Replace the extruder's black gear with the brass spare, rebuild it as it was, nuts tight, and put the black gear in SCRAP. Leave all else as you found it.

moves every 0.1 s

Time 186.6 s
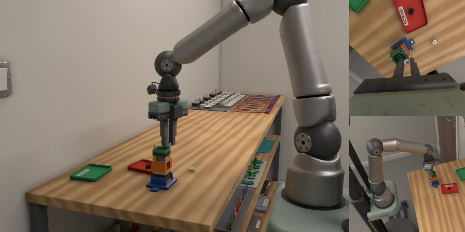C511 R496569508500600500581500558016e574466500

R500500500500555500500
R500500500500555500500
R500500500500554501500
R500500500500554501500
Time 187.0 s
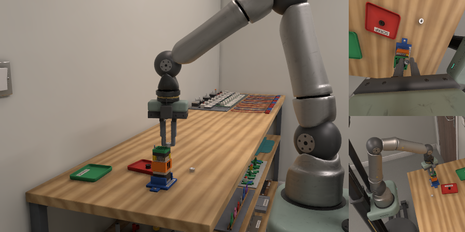C511 R496569508500600500598500478016e574466497

R500500500500555500500
R500500500500555500500
R500500500500554500500
R500500500500554500500
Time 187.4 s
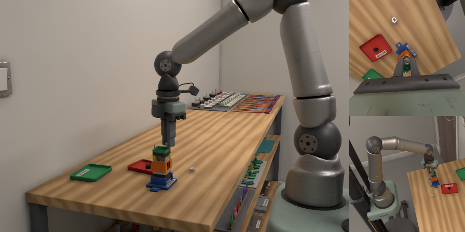C511 R496569508500600500549500413016e573465495

R500500500500551501512
R500500500500531501500
R500500500500510500500
hold
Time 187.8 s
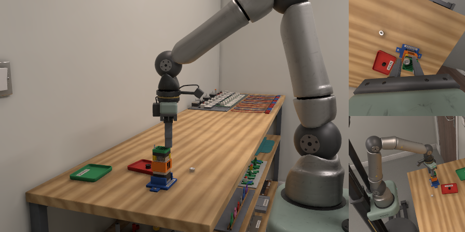C511 R496569508500600500503500400028e573465494

R500500500500496500500
R500500500500477500500e501500505
R500500500500456500500
R500500501500447500500
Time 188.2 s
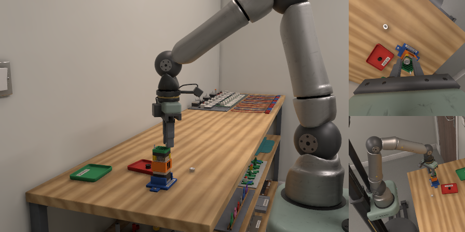C511 R496569509500600500537500407028e573465495

R500500500500446500500
R500500500500446500500
R500500500500445500500
R500500500500445500500
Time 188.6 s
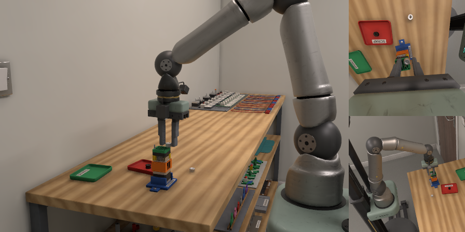C511 R496569508500600500594500465028e574465496

R500500500500445500500e501501507
R500500500500446500500
R500500500500446500500
R500500499500445500500
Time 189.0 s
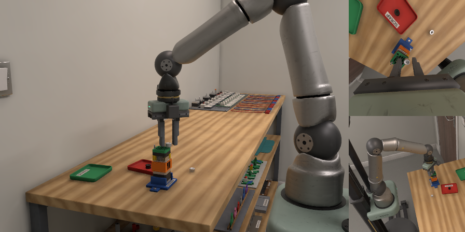C511 R496569508500600500589500546028e574466499

R500500500500445500500
R500501501500446500500e502502509
R500500500501446500500
R500500500500446500500
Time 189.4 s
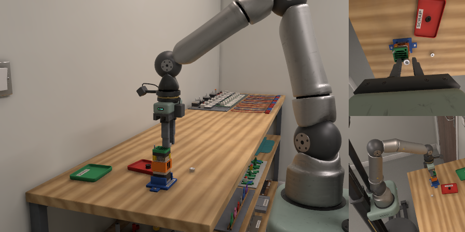C511 R496569509500600500525500597028e575466502

R500500500500446500500e502502513
R500500501500446500500
R501500500500445500500
R500500499500445500500
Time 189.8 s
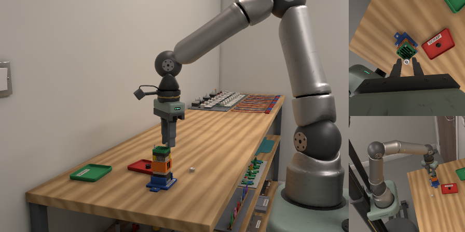C511 R496569509500600500445500583028e576467507

R500500500500446500500e502506521
R500500500500446500500
R500500500500446500500
R500500500500446500500e502512529
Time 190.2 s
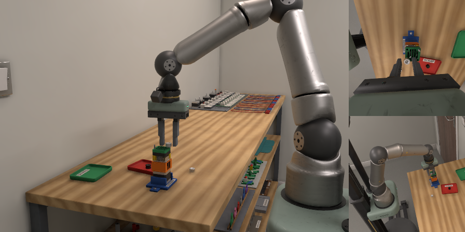C511 R496569508500600500401500515028e577470517

R500501500500446500500
R500501500500445500500
R500500500500445500500
R500500500500446500500
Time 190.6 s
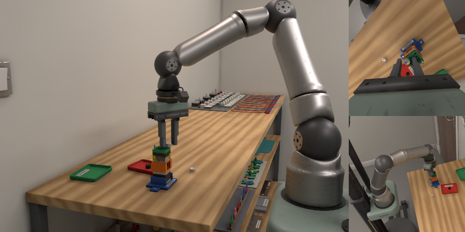C511 R496569508500600500423500436028e577478532

R500500500500446500500
R500500500500446500500
R500500500500446500500
R500501500500446500500
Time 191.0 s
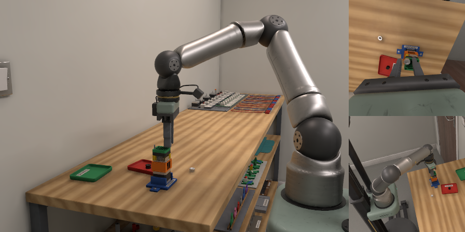C511 R496569509500600500495500400028e576489546

R500501500500450500500
R500500500500469500500
R500500499500489500500
hold
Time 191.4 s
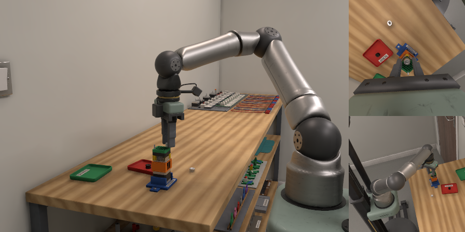C511 R496569508500600500543500410028e574496552

hold
R500500500500501500471
hold
hold
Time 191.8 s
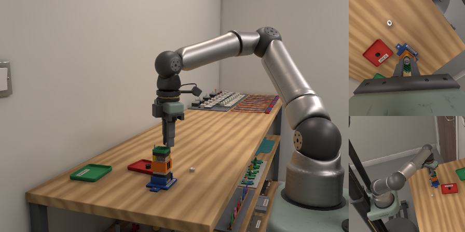C511 R496569508500600500543501410017e574496552

hold
R500500500500504500500e499505504
R500500500500523500500e498505504
R500501500500544500500
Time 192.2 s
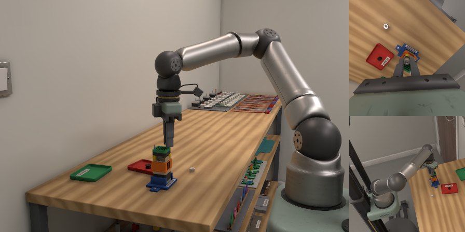C511 R496569508500600500519500402017e573497553

R500501500499551500500
R500501500500550500500e507470471
R500501501500551500500
R500501501500553500500
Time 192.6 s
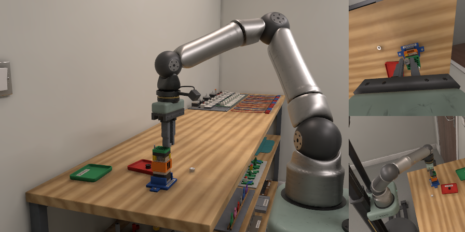C511 R496569508500600500444500417017e576485542

R500501501500554500500
R500501501500555500500
R500501501501555500500
R500501501501554499500
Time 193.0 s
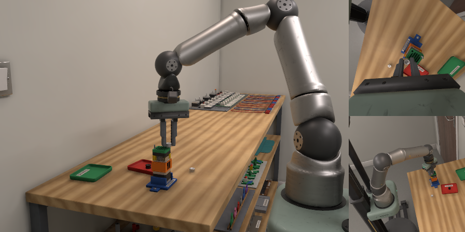C511 R496569508499600500401499487017e577475527

R500501501500554499500
R500501501500554500500
R500501501501554500500
R500500501501555499500
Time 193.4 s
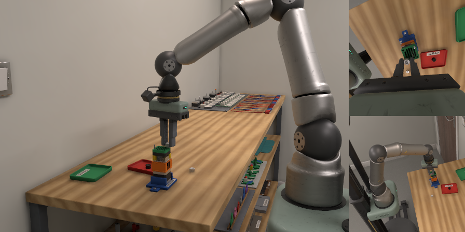C511 R496569508500600500424500565016e576469513

R500500501500555500500e497495482
R500500501500554500500
R500500501500554500500
R500500501500554499500
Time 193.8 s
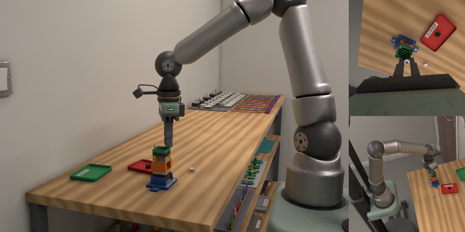C511 R496569508499600500497500600016e575467505

R500500501500554499500
R500500501500554500500
R500500501500555500500
R500500500500555500500
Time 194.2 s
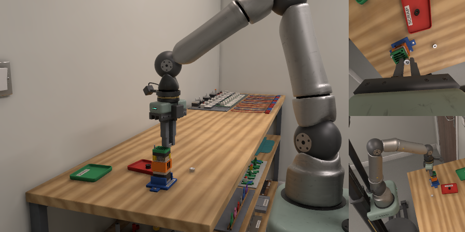C511 R496569508500600500572500569016e574466500

R500500500500554500500e499500496
R500500500500554500500
R500500501500555500500
R500500500500554500500
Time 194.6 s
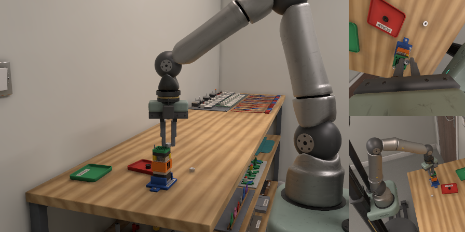C511 R496569508500600500600500493016e574466498

R500500500500554500500
R500500500500555500500
R500500500500555500500
R500500500500554500500
